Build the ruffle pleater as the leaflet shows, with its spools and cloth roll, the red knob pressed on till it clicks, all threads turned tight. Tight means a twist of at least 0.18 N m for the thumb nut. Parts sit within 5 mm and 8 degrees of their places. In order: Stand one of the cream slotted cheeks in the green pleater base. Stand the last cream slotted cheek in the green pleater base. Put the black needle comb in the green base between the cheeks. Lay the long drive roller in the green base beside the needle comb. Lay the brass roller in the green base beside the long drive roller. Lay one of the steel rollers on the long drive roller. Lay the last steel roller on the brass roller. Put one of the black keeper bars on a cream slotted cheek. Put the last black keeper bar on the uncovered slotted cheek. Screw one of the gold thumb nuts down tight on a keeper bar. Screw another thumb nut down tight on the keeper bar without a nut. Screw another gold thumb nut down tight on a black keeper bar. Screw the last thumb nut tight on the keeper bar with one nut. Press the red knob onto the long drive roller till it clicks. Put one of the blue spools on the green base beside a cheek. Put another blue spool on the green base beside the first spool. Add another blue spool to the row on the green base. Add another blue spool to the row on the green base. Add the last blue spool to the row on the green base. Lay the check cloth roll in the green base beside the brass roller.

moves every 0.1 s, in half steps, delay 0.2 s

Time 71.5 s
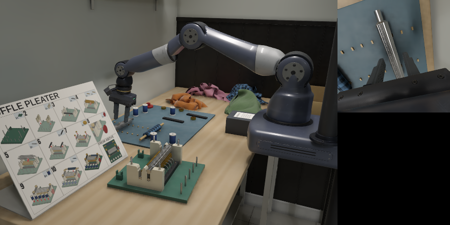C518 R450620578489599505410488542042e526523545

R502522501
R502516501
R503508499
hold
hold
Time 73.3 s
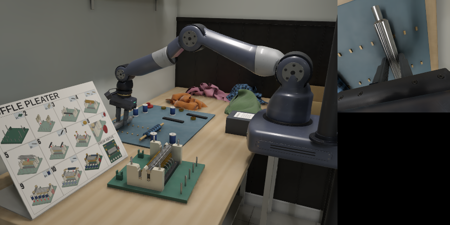C518 R452620576490599505410489542025e527519544

R560458399498496493500
R564468392497496492500
R564468392497496492500
R561468389497496492500
R556468386495496490500
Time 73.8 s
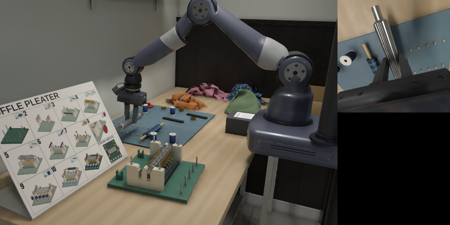C518 R467610549495600502408495539025e533496530

R553468383491496479500
R549468382488496470500
R544468378484496462500
R540466376482496457500
R537466375481496454500
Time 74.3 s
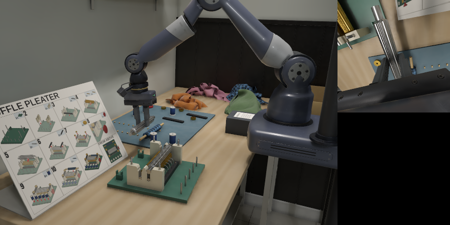C518 R481602517518598494408518536025e536489515

R531466377482496452500
R530474381480496450500
R529486389482496451500
R522510412487498465500
R513534443493500485500
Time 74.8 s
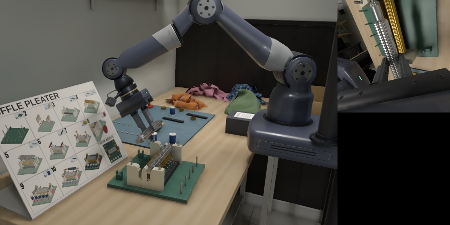C518 R490596484559579481426562526025e527503502

R506540472
R503536493
R502518501
hold
hold
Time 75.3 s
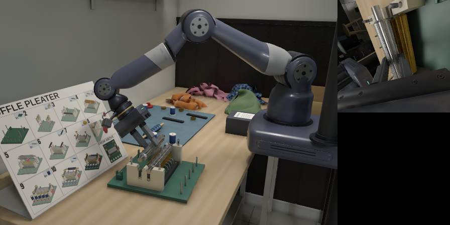C518 R492605476564574479430567524025e523512498

R502500501
R502504501
R502506501
R501504503
R501504503
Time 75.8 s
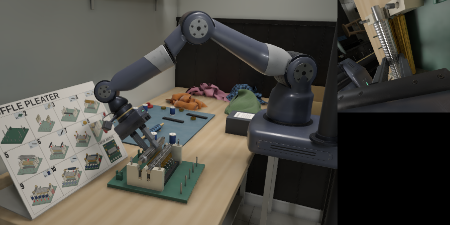C518 R492607476564574479430567524025e523513498

R502506501
R502514501
R502520501
R502516501
R502506501
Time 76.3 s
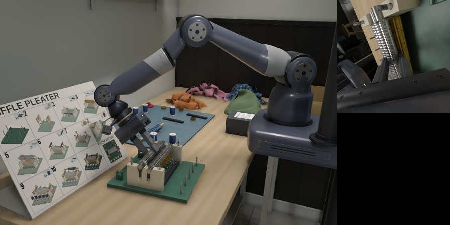C518 R492611476564574479430567524025e521516498

hold
hold
R502502501500500500510
R502502501500500500507
hold
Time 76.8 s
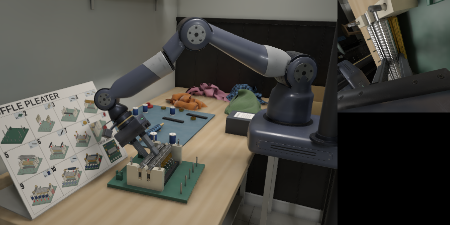C518 R492613476564574479430567524029e521517498

hold
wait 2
R494486504
R485472507
R485452507
R493434508
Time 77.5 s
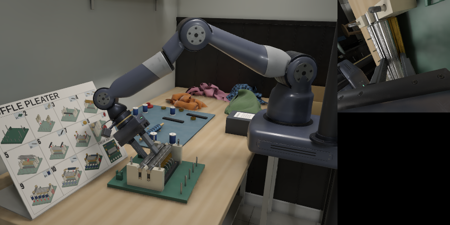C518 R490610476564574479430568524032e521517498

R501426520
R509432538501506503503
R517462568505528510500
R523492597510548519500
R527512615511556521500
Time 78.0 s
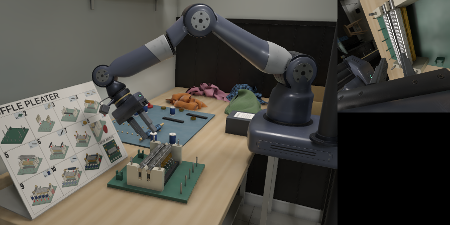C518 R490595485559576475431564532032e527503505

R528522619513554518500
R527524621515552516500
R527524626518550515500
R527524626518550513500
R527524628519552512500
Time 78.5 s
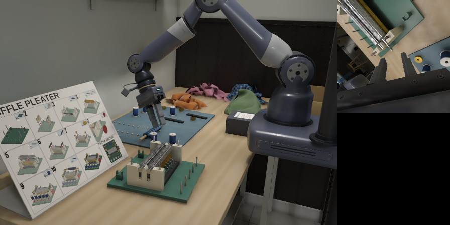C518 R496600518528588463448547571035e538488526

R527524626521552508500
R529524626521552506500
R530524629524550505500
R530524631523550502500
R530524629522552500500
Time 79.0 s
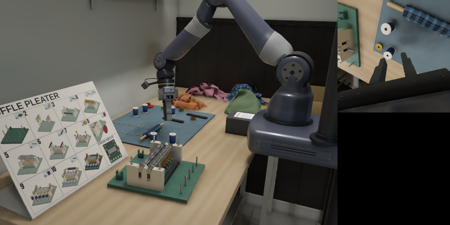C518 R504607553504596472487528595035e548485543

R530524629522552498500
R531524632525554497500
R530524629524554494500
R528526613520546493500
R524528588515536493500
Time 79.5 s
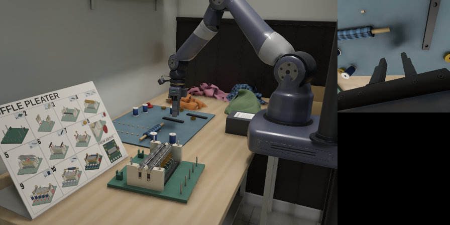C518 R512614589498600492536508593035e554489558

R514532554510520497500
R504530523
R502520507
hold
hold
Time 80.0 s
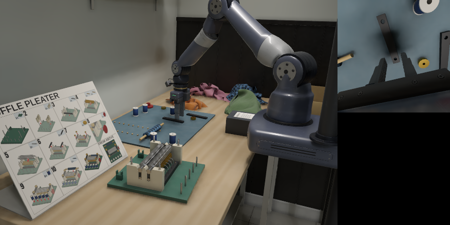C518 R515622603500600499552501586035e553497565

hold
hold
hold
R501498498
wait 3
R500508500
R500518500
R500522500
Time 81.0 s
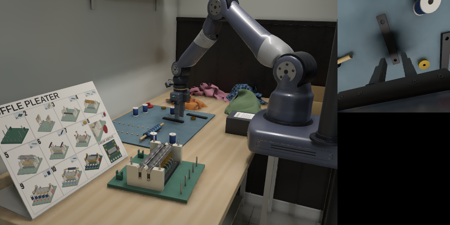C518 R515622603500600500551500586035e553497565

R502520501
hold
hold
R501498498501500498492
hold
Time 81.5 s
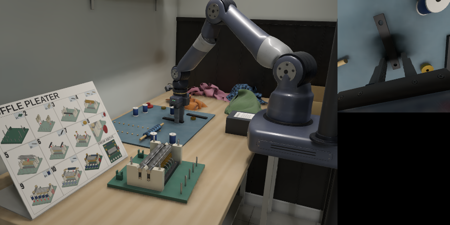C518 R515627603500600500551500586035e552500566

hold
R503500499499500502492
hold
R503498499500500500492
hold
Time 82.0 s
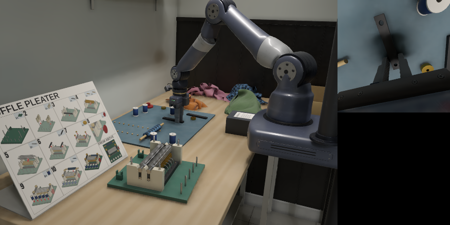C518 R515627603500600500551500586019e552500566

hold
hold
R502498501500500500493
hold
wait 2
R501480496
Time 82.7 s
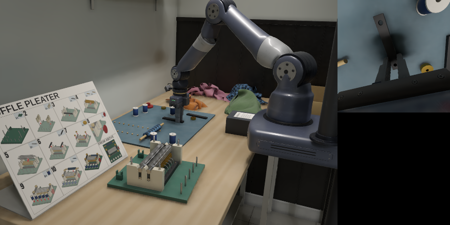C518 R515627603501600500551500586017e552500566

R501462487
R495452456
R489454417500498500500
R485460387500494500500
R484468372500494500500
R484474368498494499500
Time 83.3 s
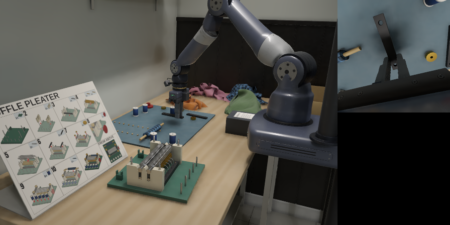C518 R513617590500600500550500586017e552488555

R484476366498494499500
R486476368498494499500
R484474368
R483474370499496502500
R483476370499494502500
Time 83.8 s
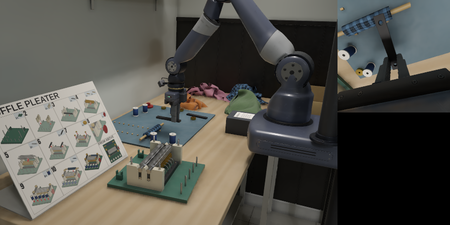C518 R509610554501600500546499589017e550478533

R483476370498494499500
R481474369498494499500
R481474369498494499500
R482474367497494501500
R482476367497494501500
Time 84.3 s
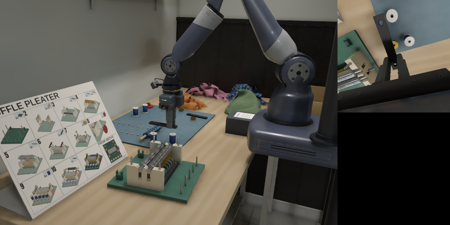C518 R504603518501600501541499591017e551473512

R482476367
R481474369498496499500
R481474369498494499500
R479478368498494499500
R480482371498494499500
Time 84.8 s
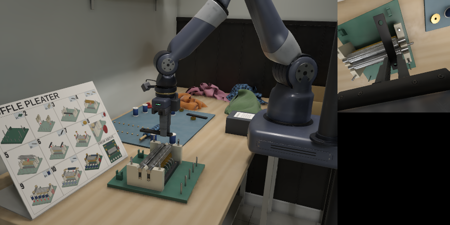C518 R499596481501600500537499593017e553474494

R485498392
R488516414499496502500
R492530452
R498536482
R500524500
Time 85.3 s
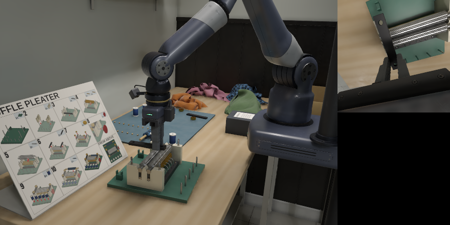C518 R495596451501600501532499595017e550481480

hold
hold
R502498501
hold
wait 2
R503498503
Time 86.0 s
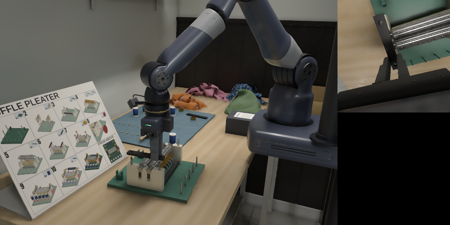C518 R495601451501600500532500595017e549482479

hold
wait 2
R499504502
R499508502
R499508502
R502508501
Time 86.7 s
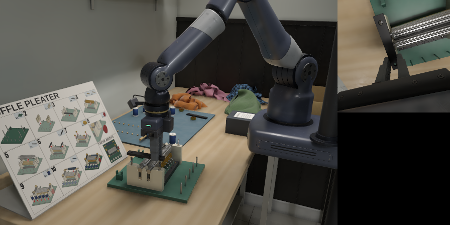C518 R495602451501600500532500595017e548483479

R502508501
R502510501
R502520501
R502528501
R502522501
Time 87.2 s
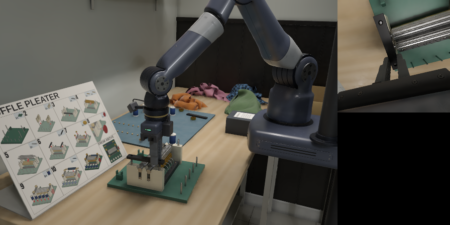C518 R495605451501600500532500595017e546485478

R501510503
hold
R502500501
R502500501
hold
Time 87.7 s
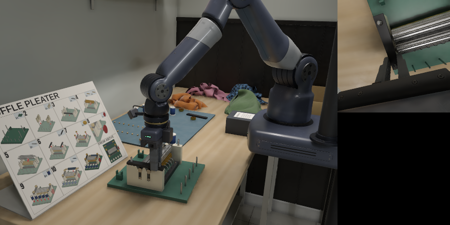C518 R495609451500600500532500595017e545487477

hold
hold
R502500501498500499511
hold
hold
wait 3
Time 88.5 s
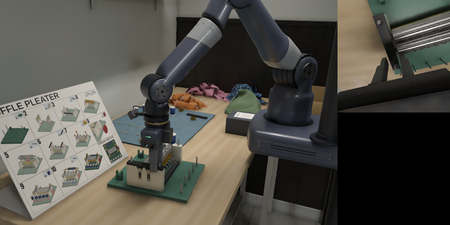C518 R495609451501600499532500595028e545487478

R501480503
R502460505
R509442522500502500500
R516438547500502500506
R527456581500504500500
R537484610500506500500
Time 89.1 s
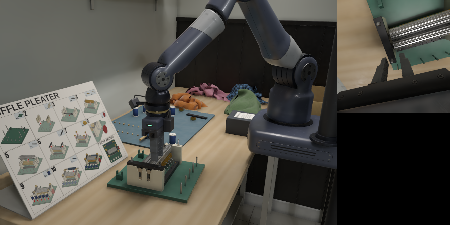C518 R496598456501600499533500594030e550479483

R539504622500506500500
R540512626502504501500
R540516626502504501500
R540516626501506498500
R540518626501506498500
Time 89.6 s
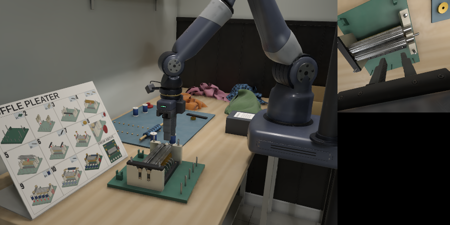C518 R506598488500600499538501593034e555471499

R540518626502506501500
R541516624502506501500
R540516626
R539516628502504501500
R540516626502506501500
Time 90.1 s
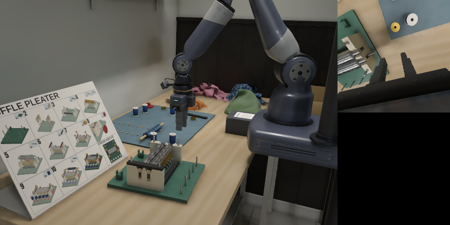C518 R516603523501600499542501591034e557470517

R538518626503506499500
R539518628503506499500
R537516627
R538516626502504501500
R538518626501506498500
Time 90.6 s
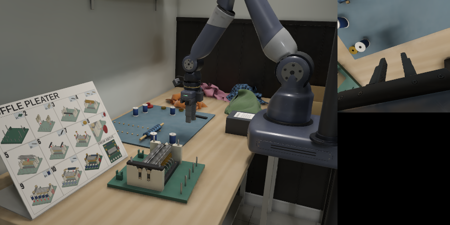C518 R527608558500600499547501588034e560473538

R537518627501506498500
R537516629502506501500
R537516627502506501500
R539518628503506499500
R538520626503506499500
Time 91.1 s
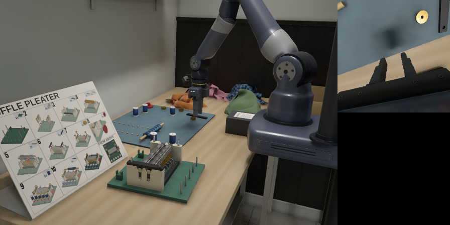C518 R537613592500600499552501586034e566481559

R533522611
R526524589502504501500
R516528555
R506530524
R502520507
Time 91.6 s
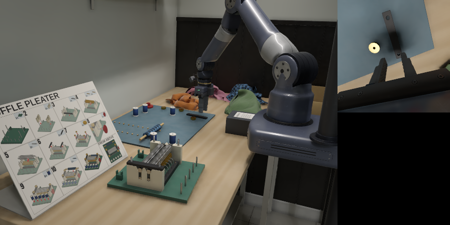C518 R545619618500600499555501584034e571492574

hold
hold
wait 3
R499500497
hold
hold
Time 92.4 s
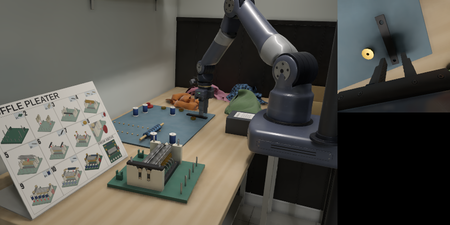C518 R545622619500600500555500584034e570495576

R501498498
hold
R501500498
R501508498
R501518498
R500520500
R500518500
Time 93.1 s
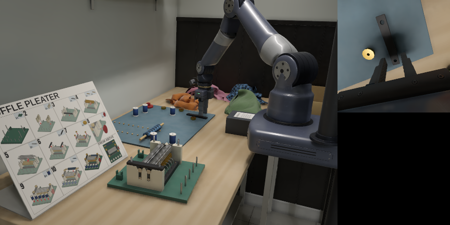C518 R545624619500600500555500584034e570496576

hold
R503502499
R503498499500500500492
hold
hold
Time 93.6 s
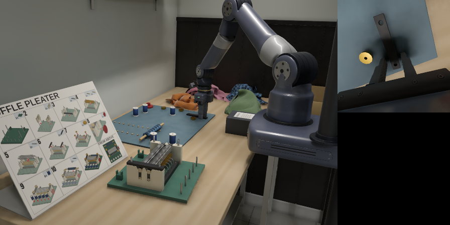C518 R545627619500600500555500584034e569498577

R500500500500500500492
hold
R501498498500500500492
R501498498
R501498498500500500492
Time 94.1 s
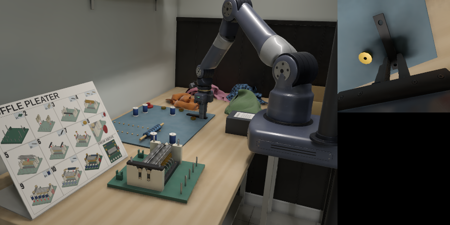C518 R545627619500600499555500584018e569498577

hold
hold
R501482498
R499466491
R491456462500498500500
R482454429500496500500
